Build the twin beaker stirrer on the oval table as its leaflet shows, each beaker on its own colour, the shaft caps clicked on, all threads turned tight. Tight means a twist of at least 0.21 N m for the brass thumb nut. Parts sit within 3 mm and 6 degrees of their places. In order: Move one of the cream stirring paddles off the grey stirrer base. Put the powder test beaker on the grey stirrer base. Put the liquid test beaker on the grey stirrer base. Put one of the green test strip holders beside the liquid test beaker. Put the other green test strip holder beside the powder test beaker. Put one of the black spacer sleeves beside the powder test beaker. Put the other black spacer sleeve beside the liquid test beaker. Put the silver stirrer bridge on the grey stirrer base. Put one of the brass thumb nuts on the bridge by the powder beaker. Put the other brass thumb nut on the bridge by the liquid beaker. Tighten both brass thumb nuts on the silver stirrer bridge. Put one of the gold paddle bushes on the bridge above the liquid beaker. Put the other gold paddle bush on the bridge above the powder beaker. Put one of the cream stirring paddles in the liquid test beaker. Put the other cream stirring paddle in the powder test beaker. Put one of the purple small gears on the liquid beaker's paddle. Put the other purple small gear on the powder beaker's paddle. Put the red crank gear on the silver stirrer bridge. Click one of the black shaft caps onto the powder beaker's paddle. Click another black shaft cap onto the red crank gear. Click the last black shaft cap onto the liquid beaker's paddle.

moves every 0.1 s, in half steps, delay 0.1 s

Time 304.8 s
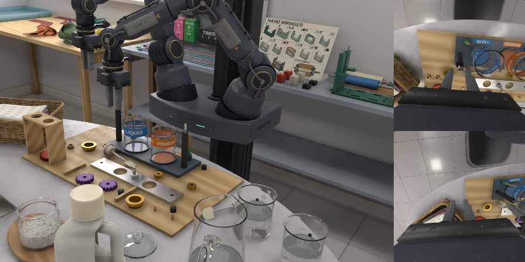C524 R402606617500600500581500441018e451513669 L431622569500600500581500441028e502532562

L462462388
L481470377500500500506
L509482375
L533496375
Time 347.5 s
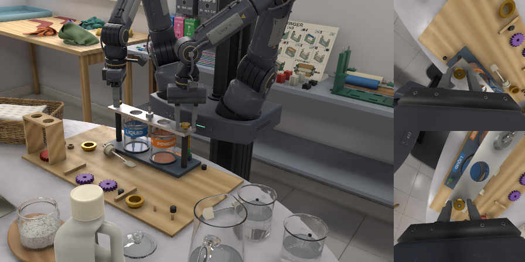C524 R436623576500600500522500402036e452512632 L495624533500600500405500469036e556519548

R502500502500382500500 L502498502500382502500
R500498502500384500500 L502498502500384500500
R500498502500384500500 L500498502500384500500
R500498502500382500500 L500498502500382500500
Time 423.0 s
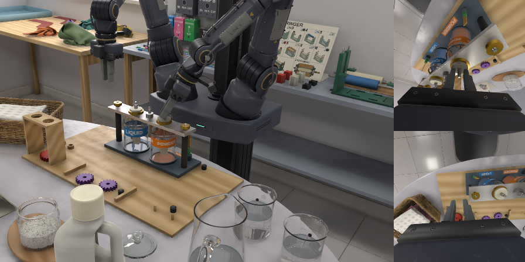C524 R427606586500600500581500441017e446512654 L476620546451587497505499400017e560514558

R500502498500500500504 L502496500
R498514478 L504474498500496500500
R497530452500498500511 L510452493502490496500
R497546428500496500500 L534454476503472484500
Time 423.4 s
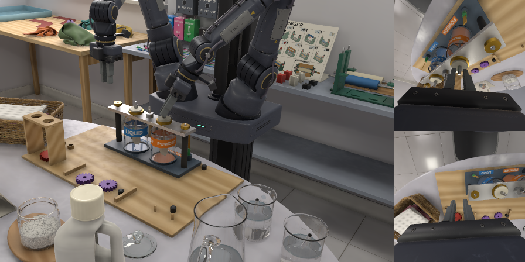C524 R426609582500600501581500441028e445513647 L477615545452588496508499400017e564514561

R494558410498494500507 L561468458506452472500
R493564402498494500500 L578478446510438465500
R493564400498494500507 L582480446515432463500
R493562402498494502500 L583480448520430465500
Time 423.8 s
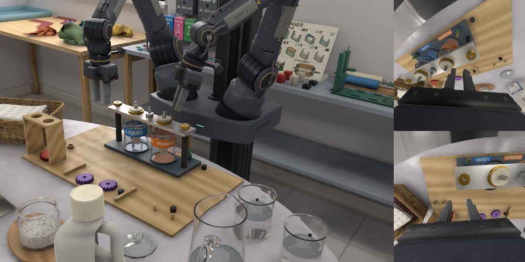C524 R425622562500600501583500445042e441518624 L491610536476596488546501411017e568513566

R493562402498494502507 L581480452522432466500
R493564400498494500500 L571482461522442472500
R493562402498494500507 L552486472519456481500
R491562402 L529492486511474489500
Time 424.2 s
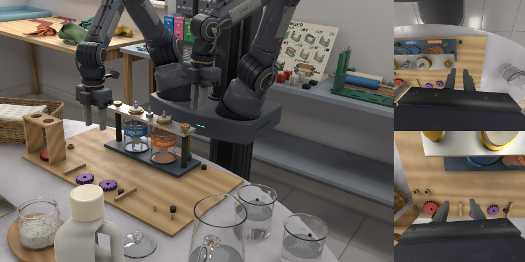C524 R423635541500600501586500448056e438530603 L505606527498600498578501437017e567513565

R491562400498496500507
R491562402498494500500 L502500500
R493560404498494500503
R494550422498496502500
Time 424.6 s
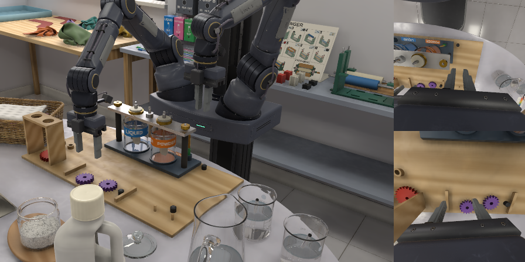C524 R422648521500600501587500452066e437549586 L507606526500600500581500441017e566513564

R496536442498496502500
R496518468
R497504490
hold
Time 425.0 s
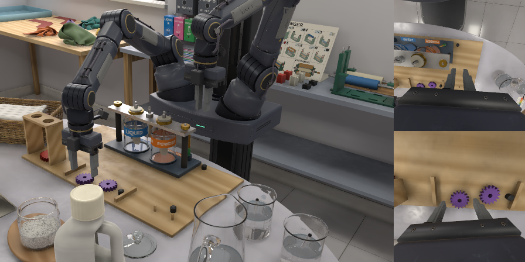C524 R421654513500600500588500453066e438558580 L507606526500600500581500441017e566513564

hold
hold
hold
L498498502
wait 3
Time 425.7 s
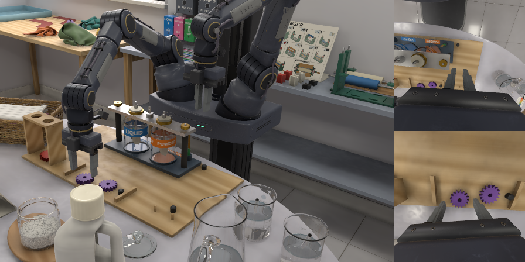C524 R421654513499600500588500453066e438557580 L506606526500600500581500441017e566513564

R500512502
R502526502500500498500
R502534502
R500530502
R500518502
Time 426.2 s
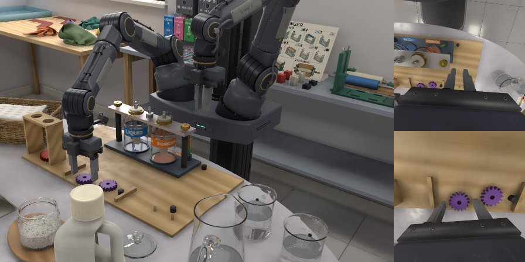C524 R422658513500600500588500453066e438560579 L506606526500600500581500441017e566513564

hold
hold
R500498502500500500460
R500498502500500500460
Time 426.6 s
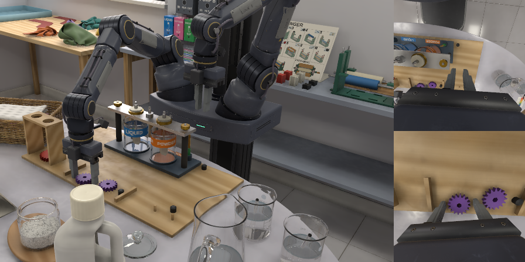C524 R422661513500600500588500453066e438562578 L506606526500600500581500441017e566513564

R500498502500500500460
R500498502500500500460
R500498502500500500490
R500498502500500500490
R500498502500500500490
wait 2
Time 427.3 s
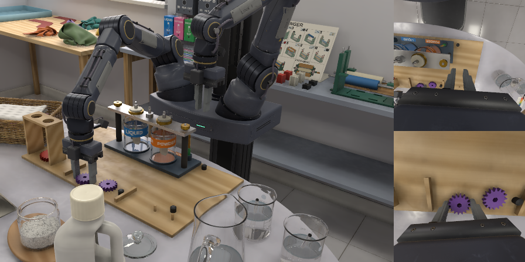C524 R422661513500600500588500453051e438562578 L506606526500600500581500441017e566513564

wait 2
R505468508
R509434515500498500500
R516400527498496500500
R522384534500494500500
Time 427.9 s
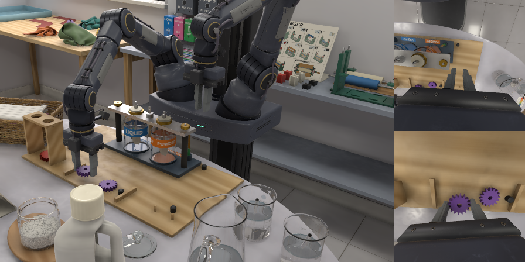C524 R423649515500600500589500454051e439552583 L506606526500600500581500441017e566513564

R527374540500494500500
R529378542502494500500
R536382552502492500500
R545396565502490500500
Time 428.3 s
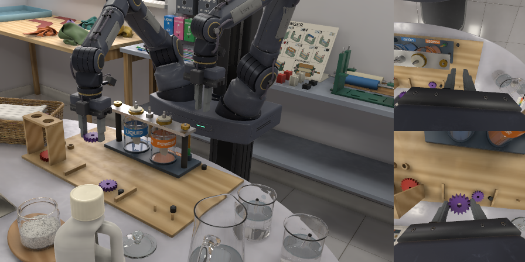C524 R429624524500600500591500458051e442535595 L506606526500600500581500441017e566513564

R556422584502486500500
R565452600502484500500
R574474609502482498500
R574486607502484498500
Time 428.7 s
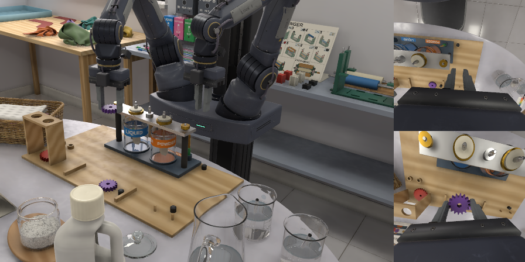C524 R442613543500600500595500469051e446520614 L506606526500600500581500441017e566513564

R561494590502486500500
R547496569500490500500
R527498538500494500500
hold
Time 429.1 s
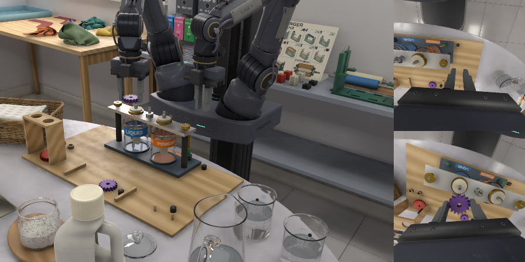C524 R451612558500600500597500476051e448515626 L506606526500600500581500441017e566513564

R500500504
hold
R500500504
R505502514
